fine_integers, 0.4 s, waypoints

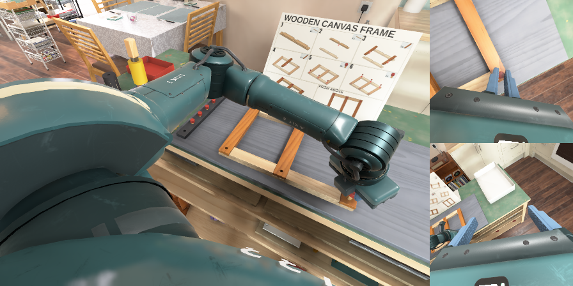R 376 -346 1287, 76 3 -65, -1 -100 -6, 110. L 484 53 921, 42 -14 -90, -31 -95 1, 13. Base. Head 51 46. Camera 81 62 1336, 44 54 -72, 77 -64 0
37562,-34593,128663,-28065,511,-13006,11000,48431,5306,92122,29515,-4633,6883,1291,0,0,0,8822,7987

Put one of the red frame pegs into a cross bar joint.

37564,-34585,128664,-28061,508,-13002,11000,48407,5355,91208,29516,-4627,6892,32,4,-5,0,8819,7987
